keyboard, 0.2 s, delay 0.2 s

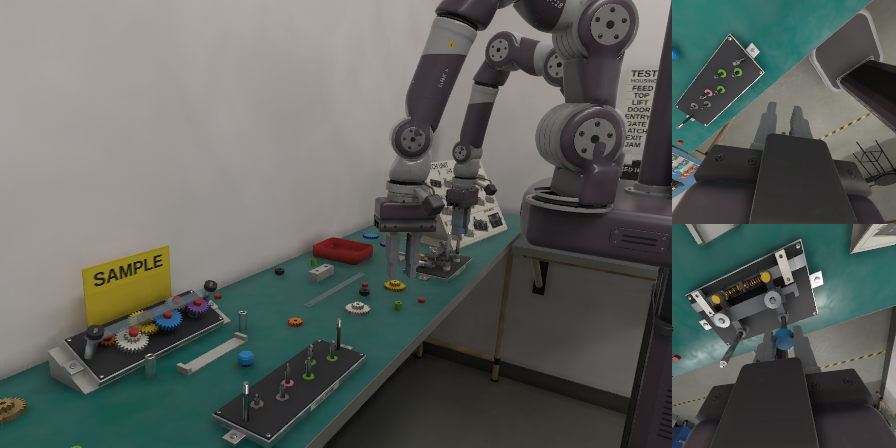R 368 342 1348, 0 100 0, 67 0 75, 27. L 121 274 788, 0 100 0, 99 0 15, 23. Base. Camera 450, 1 24 97, 100 -4 0

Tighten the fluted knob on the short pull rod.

R> e24 x6
